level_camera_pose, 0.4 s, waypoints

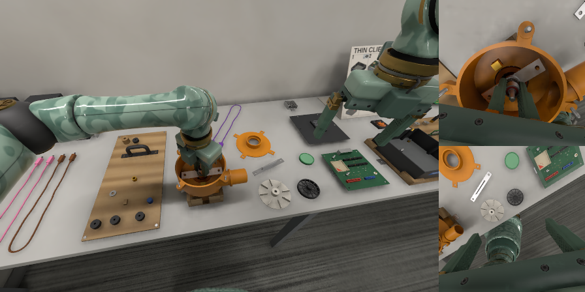R 267 233 240, 0 100 0, 99 0 -17, 110. L -51 392 265, 0 100 0, 78 0 -62, 19. Base. Head 0 48. Camera 1291, 0 74 67, 100 0 0
R567558310500600500599500483110 L487598316500600500578500438019 B500500500 E500500

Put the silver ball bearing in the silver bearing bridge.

L487598316499600499578500438034
